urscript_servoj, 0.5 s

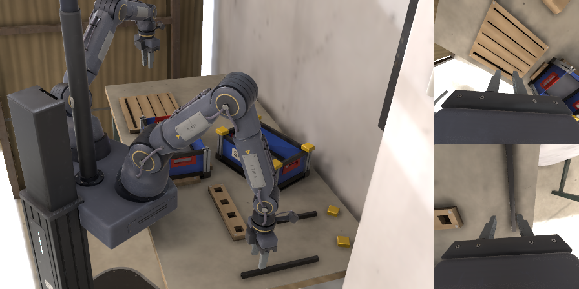R joints 68 26 -3 115 -13 20 -30, 173 -526 29, 0 1 -100, -49 -87 -1, 45. L joints -5 44 -39 64 8 71 -27, 561 398 223, 0 0 -100, -1 -100 0, 26. Torso joints 580. Base. Camera -705 -1095 1086, 64 55 -54, 67 -74 4
servoj([1.1951, 0.4618, -0.0573, 2.0146, -0.2349, 0.3455, -0.5202]) # right
rq_move(150) # right
servoj([-0.0793, 0.7626, -0.6873, 1.1092, 0.1448, 1.2431, -0.4668]) # left
rq_move(195) # left
set_torso([0.580])
set_base([0.000, 0.000, 0.0000])

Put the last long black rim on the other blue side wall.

servoj([1.2528, 0.5044, -0.0384, 1.9734, -0.2273, 0.3353, -0.5672]) # right
set_base([0.000, 0.000, 0.0002])
